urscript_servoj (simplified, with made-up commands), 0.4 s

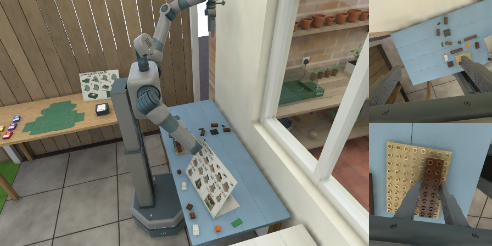R joints 35 3 -107 106 -148 91 12, 206 90 26, 0 0 -100, -99 -17 0, 41. L joints 156 42 -135 77 131 -107 23, 532 413 817, 0 0 -100, 0 -100 0, 128. Torso joints 888. Base. Camera 238 -1368 1358, 2 80 -60, 99 -7 -7
right: servoj([0.6101, 0.0561, -1.8719, 1.8511, -2.5846, 1.5932, 0.2022])
right: rq_move(173)
left: servoj([2.7200, 0.7343, -2.3485, 1.3494, 2.2878, -1.8681, 0.3961])
left: rq_move(0)
set_torso([0.888])
set_base([0.000, 0.000, 0.0000])

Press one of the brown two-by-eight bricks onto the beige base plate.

right: servoj([0.6278, 0.0524, -1.8547, 1.9054, -2.5610, 1.6441, 0.2205])
set_base([0.000, 0.000, -0.0003])
